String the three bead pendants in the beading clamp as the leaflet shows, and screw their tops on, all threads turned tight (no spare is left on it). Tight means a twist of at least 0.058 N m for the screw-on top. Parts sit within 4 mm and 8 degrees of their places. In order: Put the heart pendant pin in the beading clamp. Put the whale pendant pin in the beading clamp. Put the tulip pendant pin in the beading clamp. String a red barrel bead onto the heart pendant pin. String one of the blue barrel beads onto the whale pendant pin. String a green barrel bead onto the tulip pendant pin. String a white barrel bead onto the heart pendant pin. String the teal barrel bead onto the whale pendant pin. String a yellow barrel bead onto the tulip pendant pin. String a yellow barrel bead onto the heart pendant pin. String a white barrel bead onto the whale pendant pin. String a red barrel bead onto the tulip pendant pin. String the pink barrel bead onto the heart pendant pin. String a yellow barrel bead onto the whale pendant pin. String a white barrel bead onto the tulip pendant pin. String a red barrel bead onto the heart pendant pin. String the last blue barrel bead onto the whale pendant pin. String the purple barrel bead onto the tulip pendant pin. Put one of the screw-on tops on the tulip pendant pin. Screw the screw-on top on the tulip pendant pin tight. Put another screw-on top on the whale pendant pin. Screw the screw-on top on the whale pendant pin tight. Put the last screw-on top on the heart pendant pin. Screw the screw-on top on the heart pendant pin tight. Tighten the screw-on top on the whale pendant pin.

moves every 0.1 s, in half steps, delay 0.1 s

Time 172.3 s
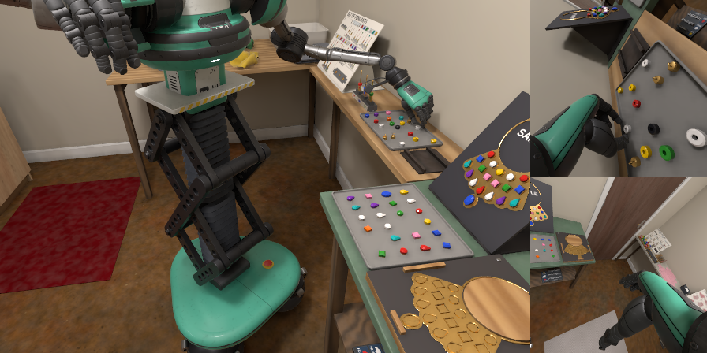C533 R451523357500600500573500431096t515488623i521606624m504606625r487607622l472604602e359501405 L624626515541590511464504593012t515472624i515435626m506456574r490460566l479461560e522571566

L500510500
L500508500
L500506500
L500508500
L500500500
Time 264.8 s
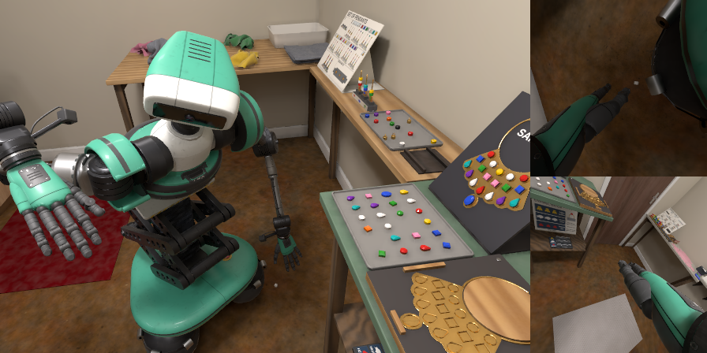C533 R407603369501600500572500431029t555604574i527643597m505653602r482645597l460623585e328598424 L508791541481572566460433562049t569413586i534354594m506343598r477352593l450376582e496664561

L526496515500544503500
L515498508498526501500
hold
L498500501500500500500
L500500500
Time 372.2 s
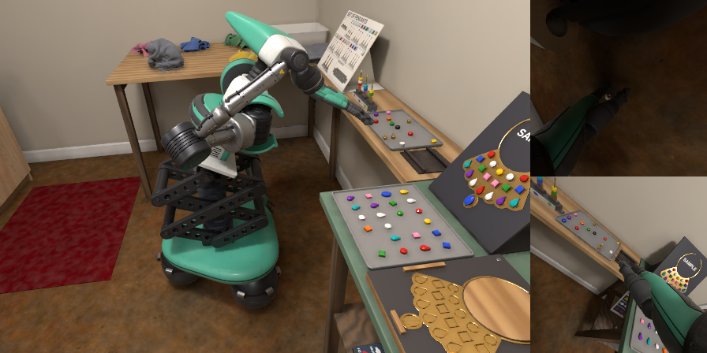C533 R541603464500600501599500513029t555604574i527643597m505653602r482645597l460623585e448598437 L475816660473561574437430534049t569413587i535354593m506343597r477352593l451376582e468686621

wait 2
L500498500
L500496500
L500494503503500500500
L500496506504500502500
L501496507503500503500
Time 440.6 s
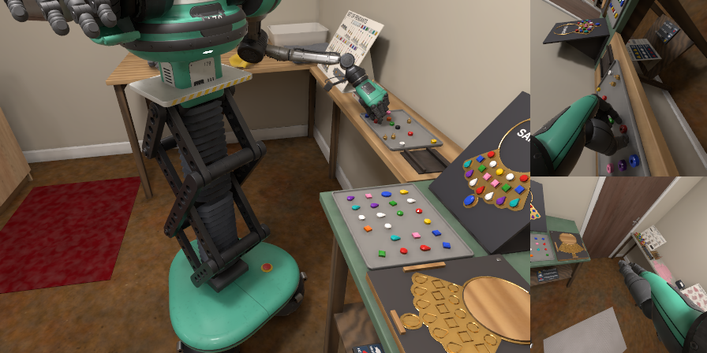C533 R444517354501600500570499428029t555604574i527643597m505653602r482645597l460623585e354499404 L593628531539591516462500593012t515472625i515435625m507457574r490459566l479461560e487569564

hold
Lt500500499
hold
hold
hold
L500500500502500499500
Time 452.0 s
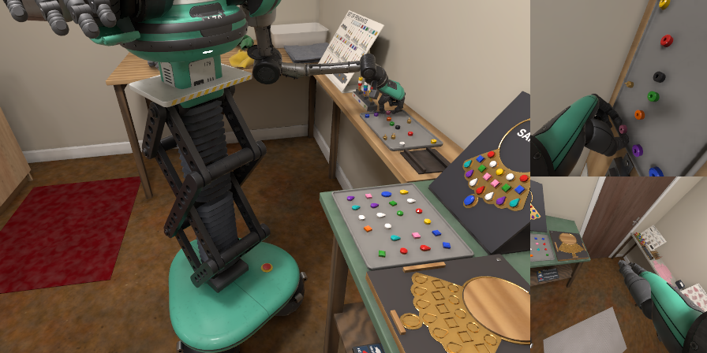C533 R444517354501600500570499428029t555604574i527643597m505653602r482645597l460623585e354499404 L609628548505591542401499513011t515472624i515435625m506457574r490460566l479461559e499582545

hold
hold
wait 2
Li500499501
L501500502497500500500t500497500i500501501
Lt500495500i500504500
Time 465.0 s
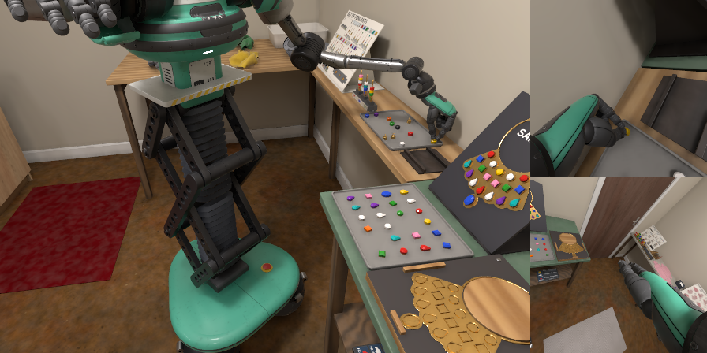C533 R444517354501600500570499428029t555604574i527643597m505653602r482645597l460623585e354499404 L628625490499600500408500539000t515459624i517447626m506456569r490459562l479460556e533572542

hold
hold
hold
hold
hold
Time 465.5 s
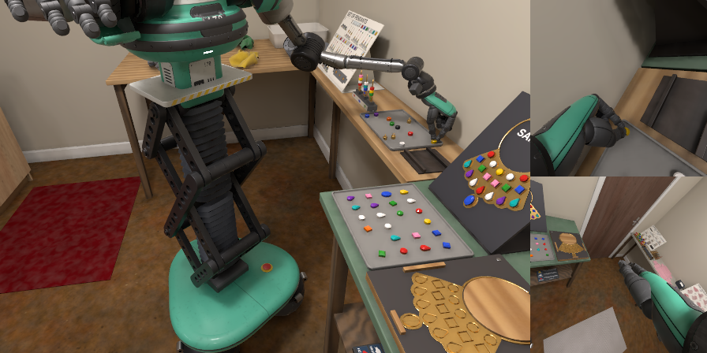C533 R444517354501600500570500428029t555604574i527643597m505653602r482645597l460623585e354499404 L628625490499600500408500539000t515459624i517447626m506456569r490459562l479460556e533572542

hold
hold
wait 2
L498500501
L497502503
L493502504
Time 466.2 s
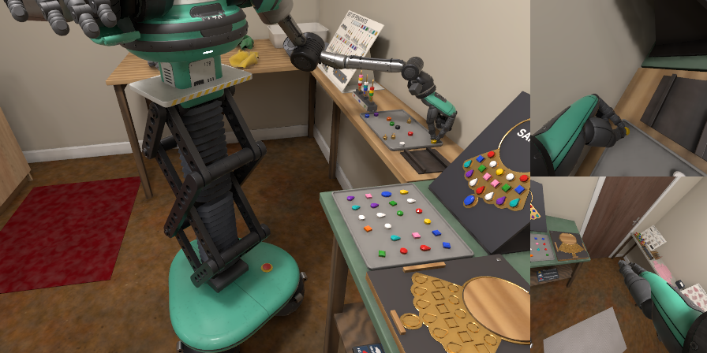C533 R444517354501600500570500428029t555604574i527643597m505653602r482645597l460623585e354499404 L627625490499600500408500539000t515459624i517447626m506456569r490459562l479460556e532572543

L490502504
L488502505
L488504505i500504499
L490504504
L491504505
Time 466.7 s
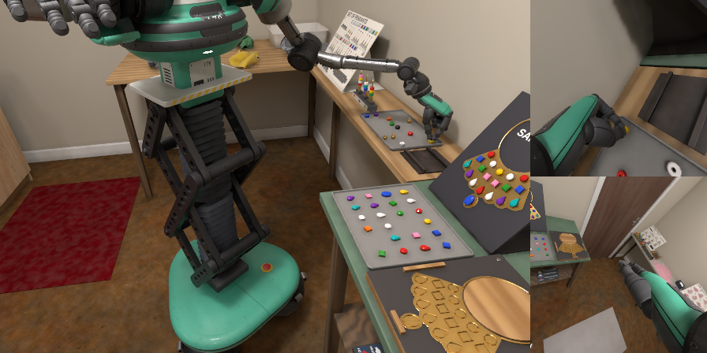C533 R444517354501600500570499428029t555604574i527643597m505653602r482645597l460623585e354499404 L625625491500600500408500540000t515458624i517447626m506456569r490459562l479460556e530572545

L490504506
Lt500496499i500505499
Li501505499
hold
L498502501
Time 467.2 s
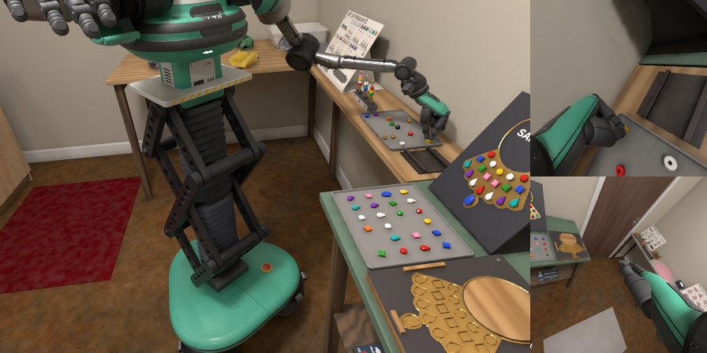C533 R444517354501600500570499428029t555604574i527643597m505653602r482645597l460623585e354499404 L624626492500600500408500540000t515459625i517447626m506456569r490459562l479460556e529573546

hold
hold
L500490500
L499478498503500500500
L500478497512498495500t501499499i500501499m500500501r500500501l500501501
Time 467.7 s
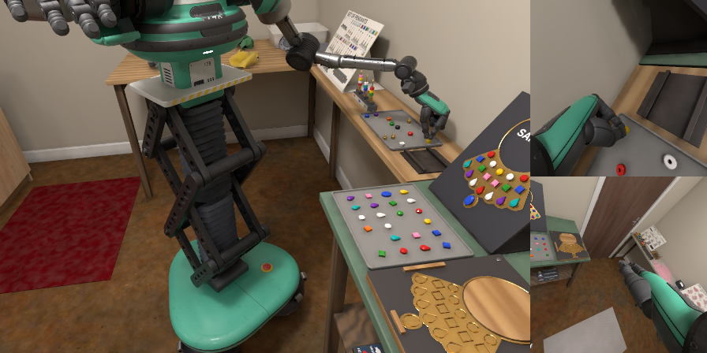C533 R444517354501600500570500428029t555604574i527643597m505653602r482645597l460623585e354499404 L623623492499600500408499539000t515459625i517448626m506456569r490459562l479460556e529572546

L499488496522494492500t500507500i498490501m500500503r500500502l500501502
L496496493528492489500t500512500i498488500m500500505r500501503l501501503
L496500493531494489500t500511500r500501503
L499502493531494489500i499491499r500500502l500500502
L500502494529494491500i500495499r500500502
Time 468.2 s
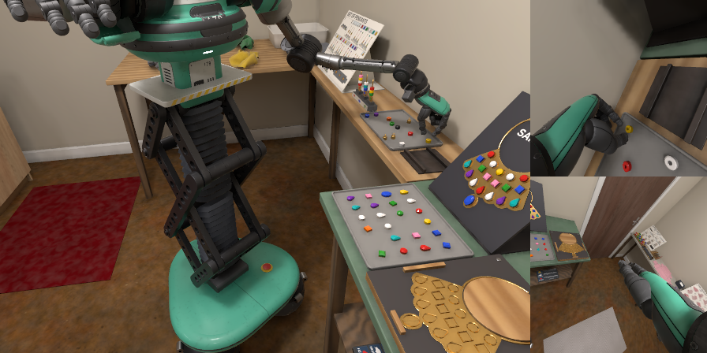C533 R444517354501600500570499428029t555604574i527643597m505653602r482645597l460623585e354499404 L623622492508596525406499534010t515471625i515437626m506456574r490460565l479461559e531573542

L499502496526494490500r500500501l500500501
L499500496522496492500
L497500497512498495500
L499500498504498499500
hold
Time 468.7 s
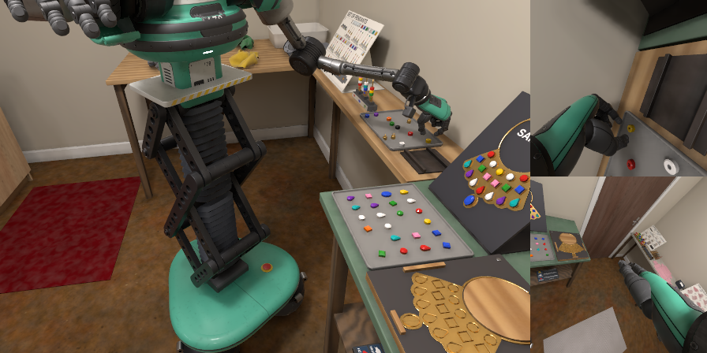C533 R444517354501600500570500428029t555604574i527643597m505653602r482645597l460623585e354499404 L623622491512591540405499530012t515472625i515435625m506456575r490460566l479461560e532574538

hold
hold
hold
L500500500502500499500
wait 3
L500504500
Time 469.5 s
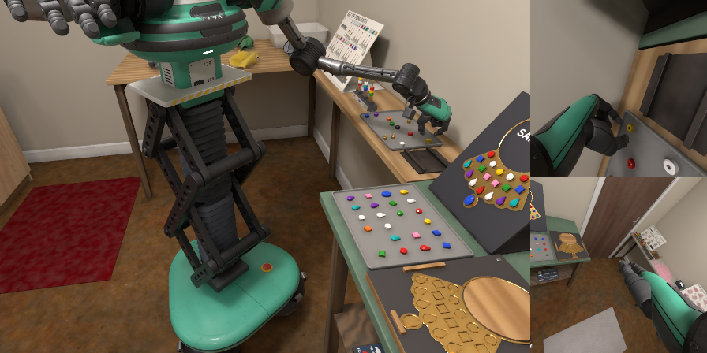C533 R444517354501600500570500428029t555604574i527643597m505653602r482645597l460623585e354499404 L623622491512590541404499530012t515472625i515435625m506456575r490460566l479461560e532574538

L500508500
L500510500
L500508500
L500510500498502501500
L500510500
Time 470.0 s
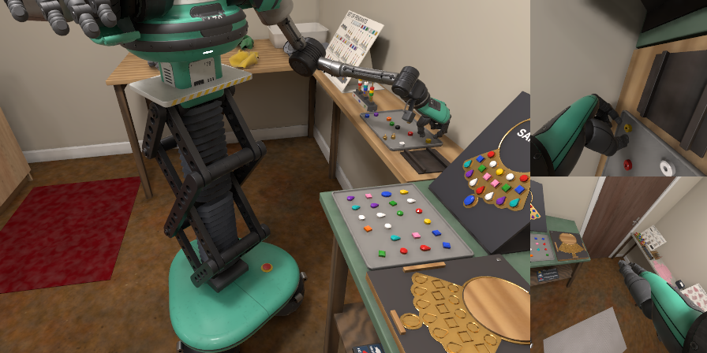C533 R444517354501600500570500428029t555604574i527643597m505653602r482645597l460623585e354499404 L623625491512591541405499530012t515472625i515435625m506456575r490460566l479461560e532575537

L501510502
L500508500
L500508500
L500508500
L500508500
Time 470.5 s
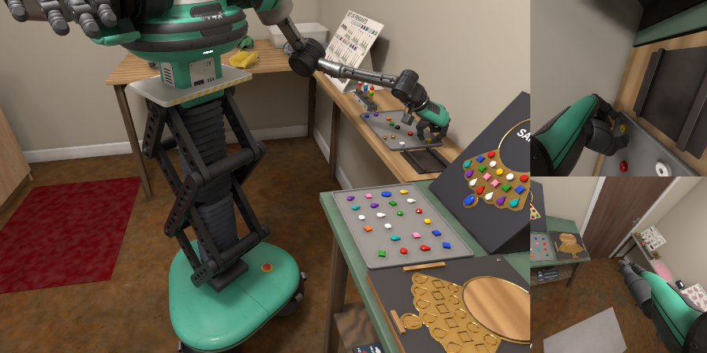C533 R444517354501600500570500428029t555604574i527643597m505653602r482645597l460623585e354499404 L623628491512591540405499530012t515472625i515435625m506456575r490460566l479461560e531575537

L500508500
L500500500
hold
hold
hold
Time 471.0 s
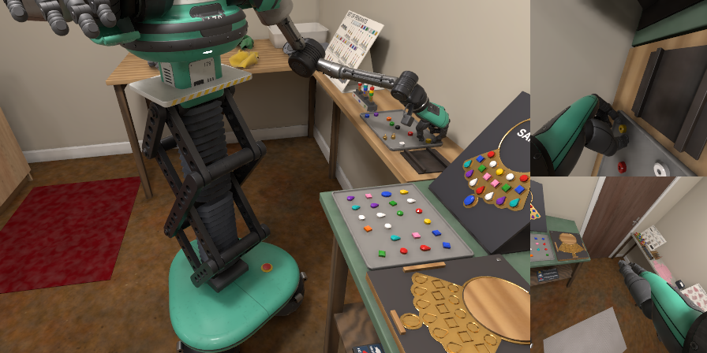C533 R444517354501600500570500428029t555604574i527643597m505653602r482645597l460623585e354499404 L623628491512591540405499530012t515472625i515435625m506456575r490460566l479461560e531575537

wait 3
Li499499501
L503502500502498499500t500496500i499502501
Lt500494500i500505500
L501502502500500500500t500494500i501507500
Lt500494500i501508500
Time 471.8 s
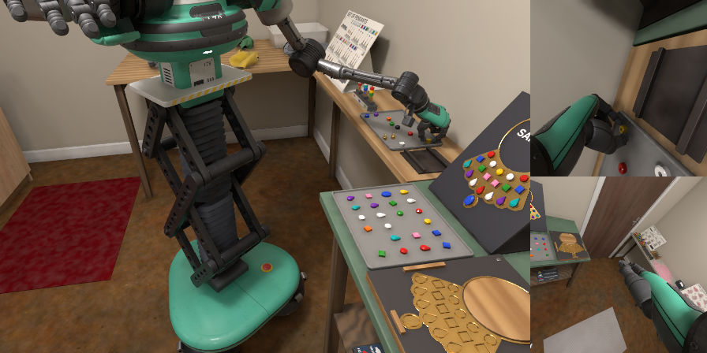C533 R444517354501600500570499428029t555604574i527643597m505653602r482645597l460623585e354499404 L624628491512590541405500530006t515467625i515438626m506456574r490460566l479461560e532575536

L498502501t500497500i501508500
Lt500495499i501506498m500500499r500500499l500500499
Lt501495498m500500497r500500498l500500498
Lt501495498r500500497l500500497
Li501504498m500500497
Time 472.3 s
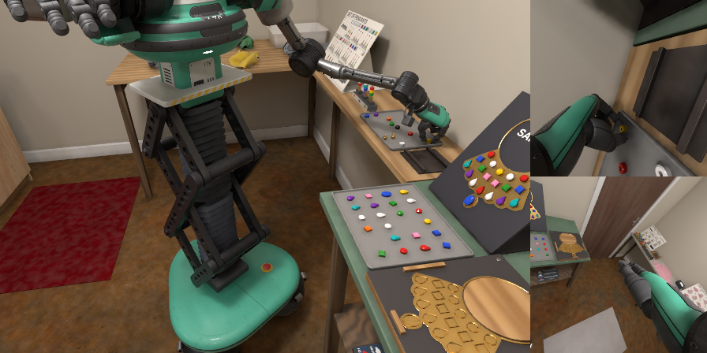C533 R444517354501600500570499428029t555604574i527643597m505653602r482645597l460623585e354499404 L624628491512591541405500530004t515467625i515440626m507456572r490460564l478461558e531575536

hold
L500500500t500496499m500500498r500499498l501499499
L500488500
L500476500
L500470500
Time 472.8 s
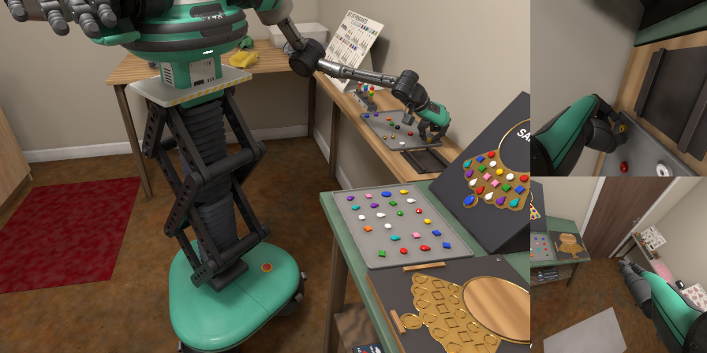C533 R444517354501600500570500428029t555604574i527643597m505653602r482645597l460623585e354499404 L624625491512591541405499530004t515467625i516439626m507456570r490459562l479460556e532575537

L500474500
L500484500
hold
hold
hold
L493492519500506500500
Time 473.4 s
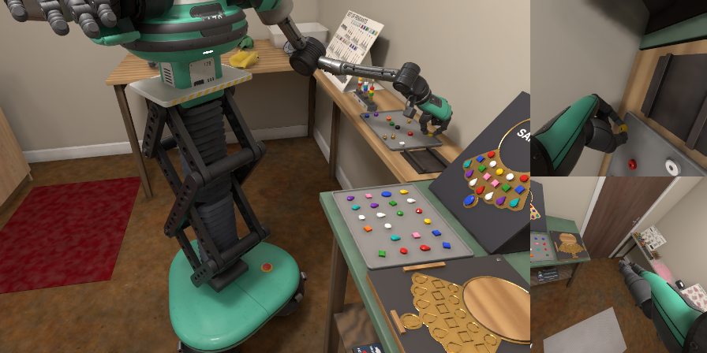C533 R444517354501600500570500428029t555604574i527643597m505653602r482645597l460623585e354499404 L623622491512591541405499530004t515467625i516439626m507456570r490459562l479460556e532574538

L486484542500512500500
L480478562500516500500
L476474573500518500500
L475472578500520500500
L475472578500522500500
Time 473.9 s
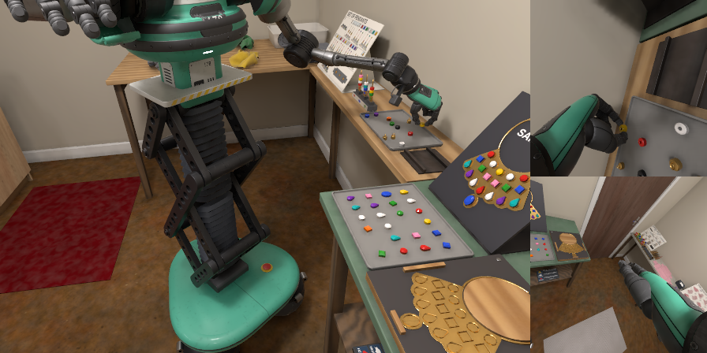C533 R444517354501600500570500428029t555604574i527643597m505653602r482645597l460623585e354499404 L619617505518590539409500542004t515467625i516439626m507456570r490459562l479460556e525568557

L475472578498522501500
L475472575498522501500
L476470576500522500500
L475472578501520502500
L473472579501520502500t501496499
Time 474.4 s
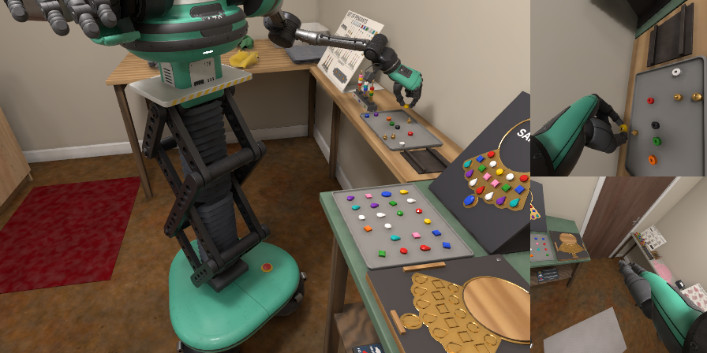C533 R444517354501600500570500428029t555604574i527643597m505653602r482645597l460623585e354499404 L612609526526591533421500561004t515467625i516439626m507456570r490459562l479460556e511555575

L475472578500520500500e445460537
L476472579500520500500e442478521
L478470578500522500500e443492510
L478470578501522502500e446500502
L475474578501520502500e455510494
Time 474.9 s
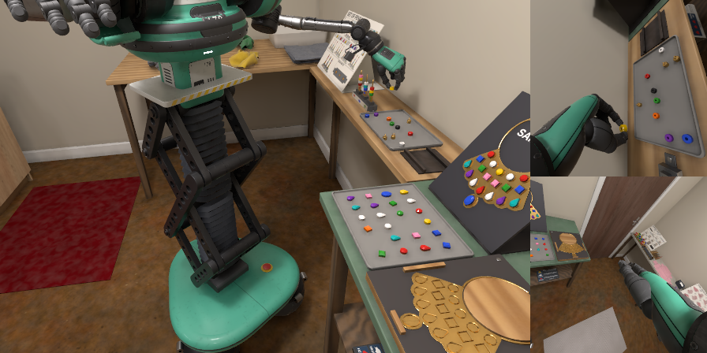C533 R444517354501600500570499428029t555604574i527643597m505653602r482645597l460623585e354499404 L606601547532591528434500576004t515467625i516439626m507456570r490459562l479460556e496549581

L476480576500520500500e460520487
L478486572500522500500e470530481
L478492569500522500500e482536476
L477500568501520502500e491524484
L478502567501520502500
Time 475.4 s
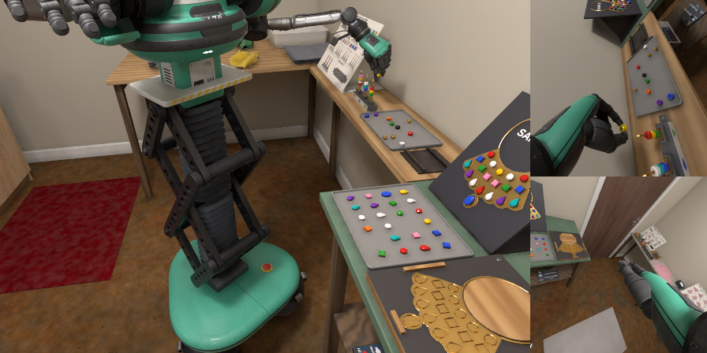C533 R444517354501600500570500428029t555604574i527643597m505653602r482645597l460623585e354499404 L599597566537590520451501587004t515467625i516439626m507456570r490459562l479460556e488556576

L480502565500520500500
L485506553500514500500
L490510538501508502500
L496506520
L498504507
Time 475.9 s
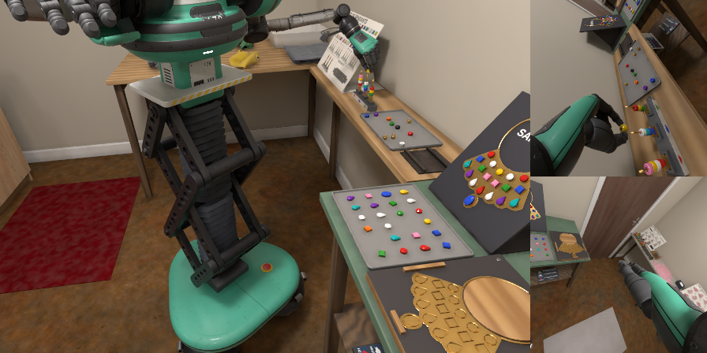C533 R444517354501600500570499428029t555604574i527643597m505653602r482645597l460623585e354499404 L595598580540590515463501593004t515467625i516439626m507456570r490459562l479460556e489555577

hold
hold
hold
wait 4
L501506504502502499500
L501512504
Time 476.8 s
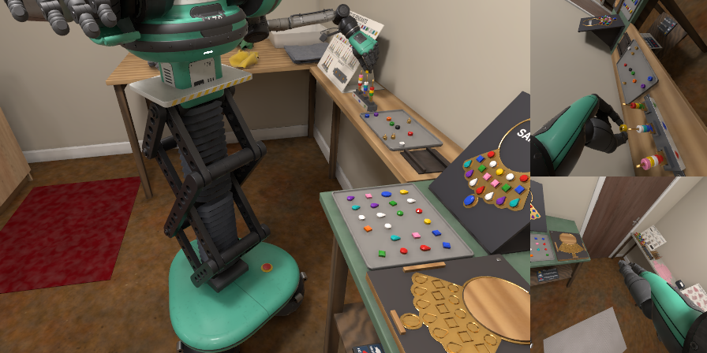C533 R444517354501600500570500428029t555604574i527643597m505653602r482645597l460623585e354499404 L595599580540590516463500593004t515467625i516439626m507456570r490459562l479460556e489555577

L500514503
L500512503
hold
hold
hold
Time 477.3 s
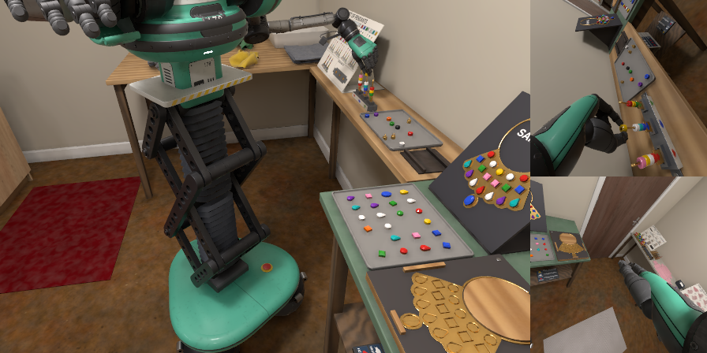C533 R444517354501600500570499428029t555604574i527643597m505653602r482645597l460623585e354499404 L595601581540590516463500593004t515467625i516439626m507456570r490459562l479460556e489556576

hold
hold
L500516497
L500530497
L499532498
L500522500t501497499i500503499
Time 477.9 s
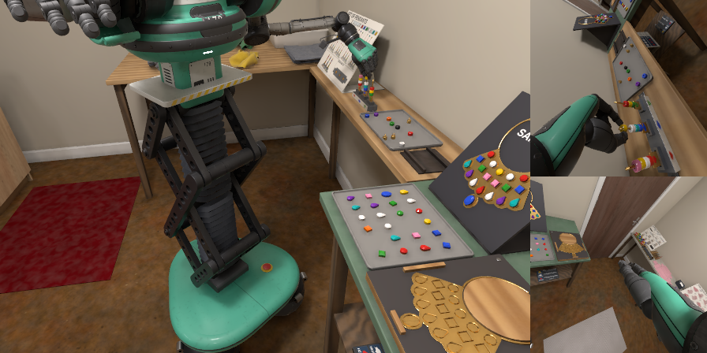C533 R444517354501600500570499428029t555604574i527643597m505653602r482645597l460623585e354499404 L595606581540590516463500593004t515467625i516439626m507456570r490459562l479460556e490558575

L500510500t500499500i500501500
Lt500501500i500499500
Lt500501500i500498500
L500500500t500502500i500498500
Lt500503500i500497500
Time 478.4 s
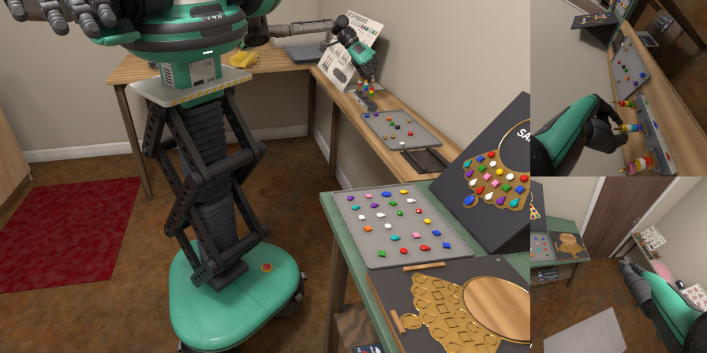C533 R444517354501600500570499428029t555604574i527643597m505653602r482645597l460623585e354499404 L595608581540590516463500593007t515468625i516438626m507456570r490459562l479460556e490558575

Lt500504500i500496500
Lm500500502r500500502l500500502
Li499499500
Ll500501502
L500496500m500500502r500500502
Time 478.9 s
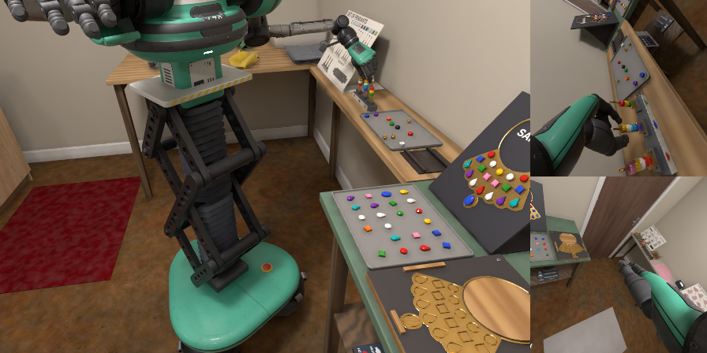C533 R444517354501600500570499428029t555604574i527643597m505653602r482645597l460623585e354499404 L595608581540590516463500593012t515472625i515434626m507456572r490459564l479460558e490558575

L500478500l500500501
L500458497l500500501
L503448482500496500500m500500502r500501501l500500501
L503452460500490500500e487500498
L505470429500480500500e484522482
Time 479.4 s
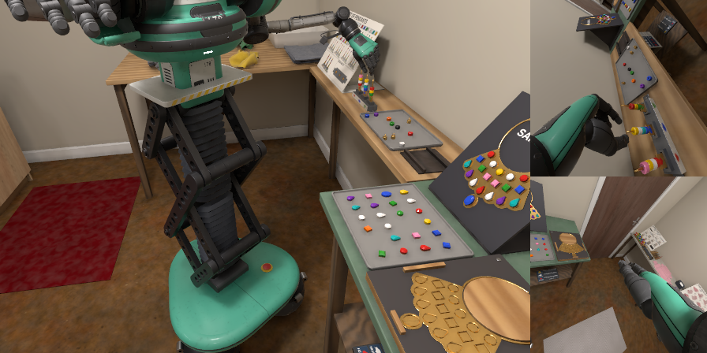C533 R444517354501600500570499428029t555604574i527643597m505653602r482645597l460623585e354499404 L595598577539590518460500592012t515472625i515435626m507456574r490460566l479461559e488557576

L508490403500474500500e485528476
L509502391500470500500e489526478
L509508394500468500500e496526477
L507516401498466501500e504536468
L508520406497464500500e510540462
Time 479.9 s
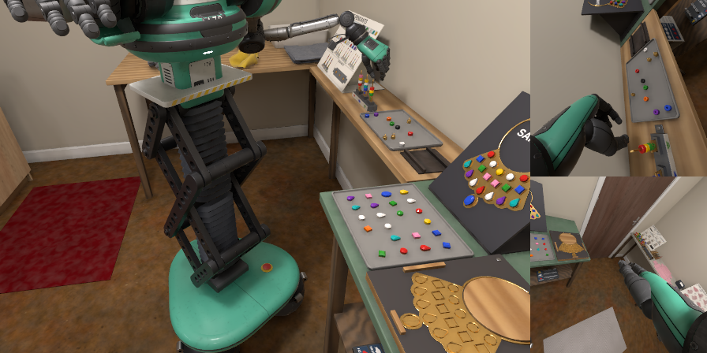C533 R444517354501600500570499428029t555604574i527643597m505653602r482645597l460623585e354499404 L597599550532591528436499577012t515472625i515435626m507456575r490460566l479461559e486565569

L508522406499462498500e518540460
L506524407500462500500
L508522408500462500500
L511522409500462500500
L509522407502462499500
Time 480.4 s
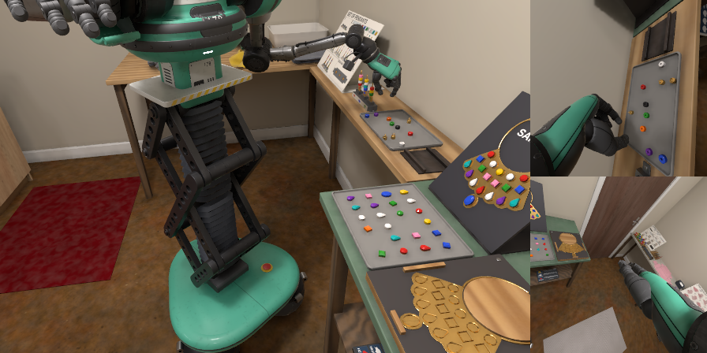C533 R444517354501600500570499428029t555604574i527643597m505653602r482645597l460623585e354499404 L599605526520591537413499549012t515472625i515435626m507456575r490460566l479461559e493578553

L508522408502462499500
L509524410500464500500e541530419
L508524408501464502500e554516437
L508524408501462502500e561508439
L510526411500462500500e553508427
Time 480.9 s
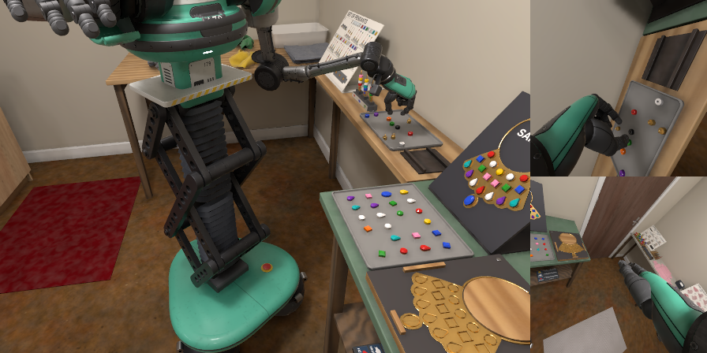C533 R444517354501600500570499428029t555604574i527643597m505653602r482645597l460623585e354499404 L600612501505591542401498515012t515472625i515435626m507456575r490460566l479461559e506585532

L508534424500468500500e547502438
L504540441500474500500e536498456
L502540466
L501534486500496500500
L500520497
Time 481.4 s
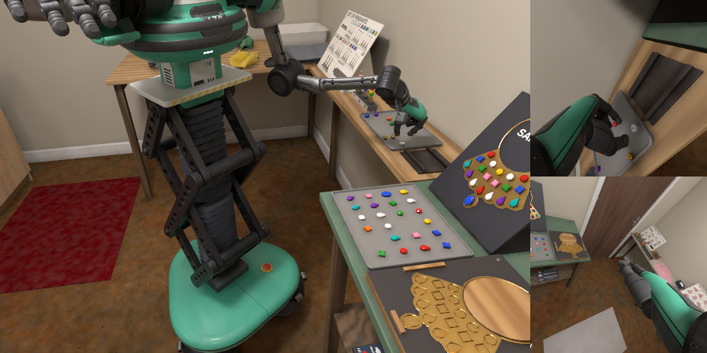C533 R444517354501600500570500428029t555604574i527643597m505653602r482645597l460623585e354499404 L602622488497590543400498495012t515472625i515435626m507456575r490460566l479461559e514585521

L500508500
hold
hold
L500500500
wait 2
L500502500
L500506500499500498500
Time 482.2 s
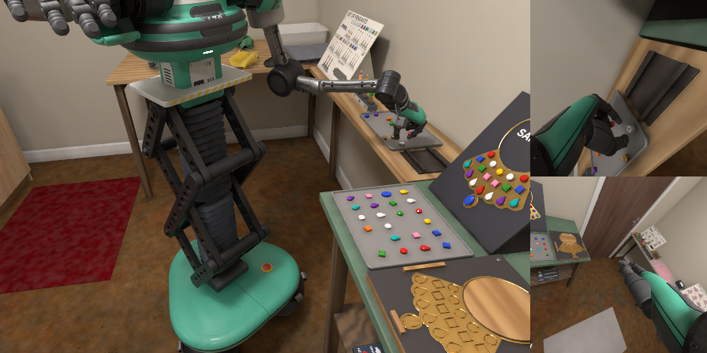C533 R444517354501600500570499428029t555604574i527643597m505653602r482645597l460623585e354499404 L602623487497590543400498496012t515472625i515435626m507456575r490460566l479461559e514585521

L499508498
L497510500
L497510500
L500510500
L500510500
